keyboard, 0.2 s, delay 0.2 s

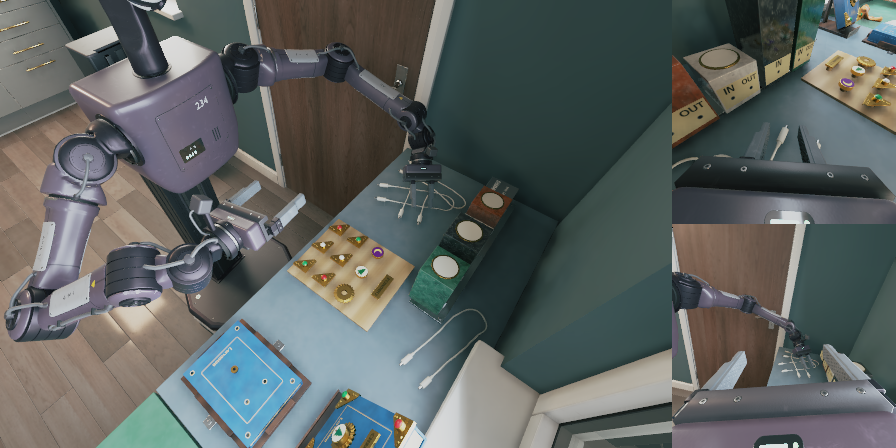R -115 473 425, 55 7 83, 81 -25 -52, 110. L 272 777 658, 0 57 -82, -100 0 0, 40. Base. Camera 835, 0 80 60, 100 0 0

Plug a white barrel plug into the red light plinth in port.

L> a1 f7 s2
